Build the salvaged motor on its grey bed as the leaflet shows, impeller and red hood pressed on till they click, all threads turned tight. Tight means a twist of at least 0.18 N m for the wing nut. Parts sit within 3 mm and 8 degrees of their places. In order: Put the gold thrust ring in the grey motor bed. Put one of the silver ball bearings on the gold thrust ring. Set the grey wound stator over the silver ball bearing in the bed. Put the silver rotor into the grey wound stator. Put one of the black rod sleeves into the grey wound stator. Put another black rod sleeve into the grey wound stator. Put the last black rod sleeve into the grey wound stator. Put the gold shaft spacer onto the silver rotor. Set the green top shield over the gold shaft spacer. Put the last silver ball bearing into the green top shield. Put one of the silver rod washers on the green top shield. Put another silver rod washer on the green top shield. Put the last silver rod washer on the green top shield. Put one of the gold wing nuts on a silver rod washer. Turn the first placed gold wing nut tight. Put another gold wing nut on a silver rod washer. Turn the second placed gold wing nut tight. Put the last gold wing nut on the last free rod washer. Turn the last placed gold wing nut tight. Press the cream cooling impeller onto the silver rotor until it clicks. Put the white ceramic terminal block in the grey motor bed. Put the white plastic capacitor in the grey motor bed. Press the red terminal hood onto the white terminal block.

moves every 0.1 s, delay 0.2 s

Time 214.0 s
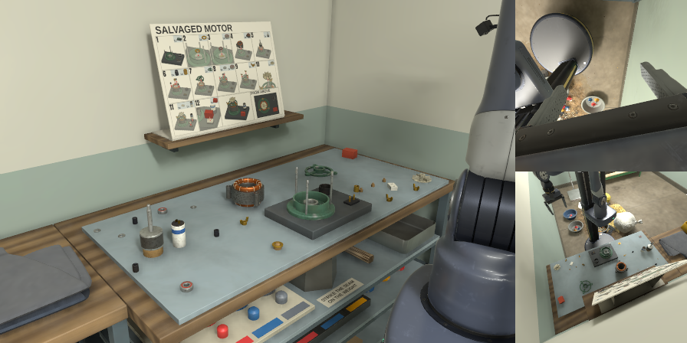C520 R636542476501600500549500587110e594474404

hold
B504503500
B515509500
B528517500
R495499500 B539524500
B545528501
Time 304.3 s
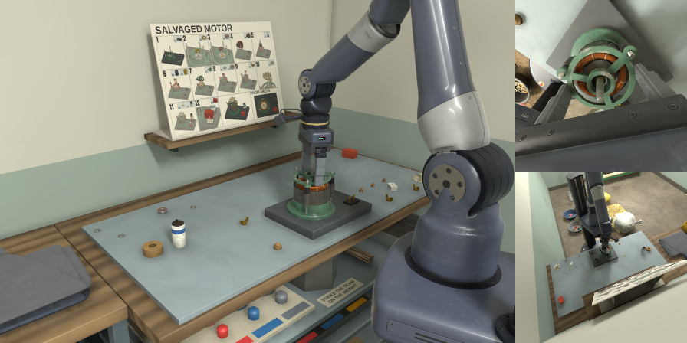C520 R534594500500600500481500598093e569479449

hold
hold
hold
hold
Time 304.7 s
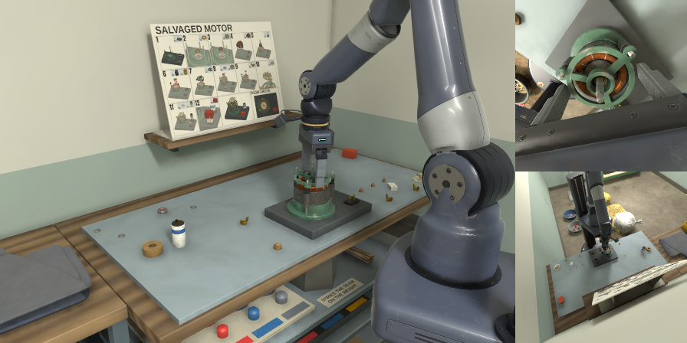C520 R534595500499600501481499598105e569479449

hold
R500487500
R500474500
R500464500
R500462500
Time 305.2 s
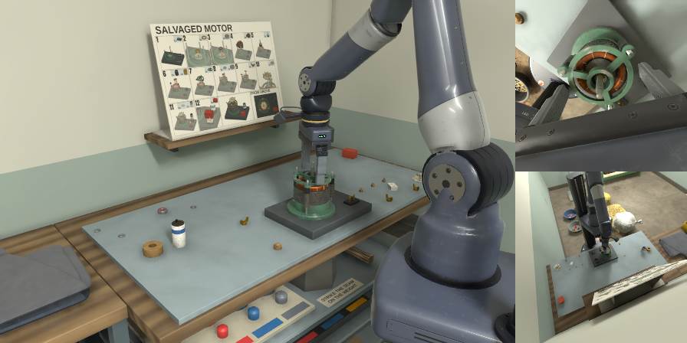C520 R534591500500600500480500598105e570478448

R500469500
R501481500
R500490500
R500497500
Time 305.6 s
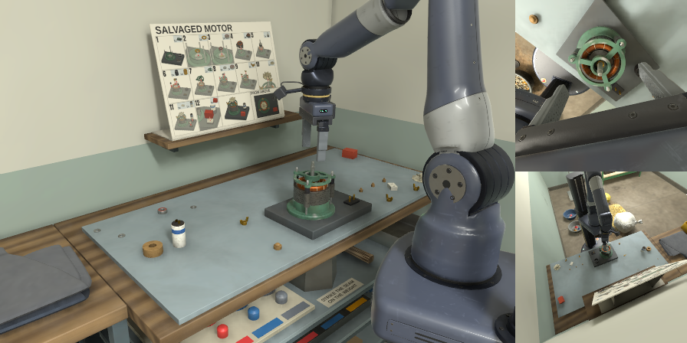C520 R534577500500600501480499598105e575475441

hold
hold
B501503500
B504513500
B508527500
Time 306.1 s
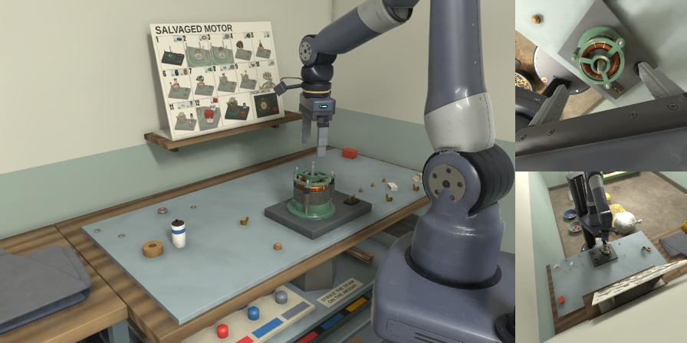C520 R534576500500600500480500598105e576475440

B512539500
B516548499
B518555499
B518558499
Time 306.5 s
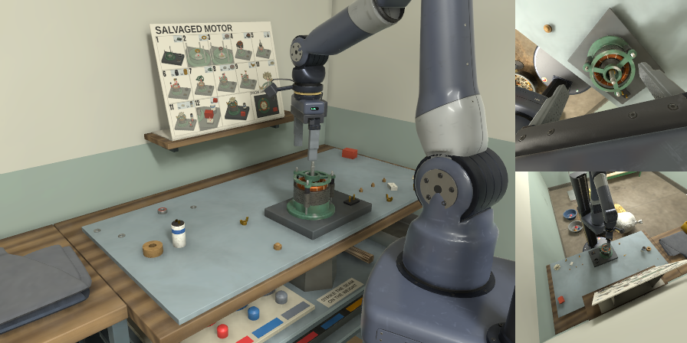C520 R527576493500600500480500598105e568475432

B517555500
B515549500
B513540500
B509528500
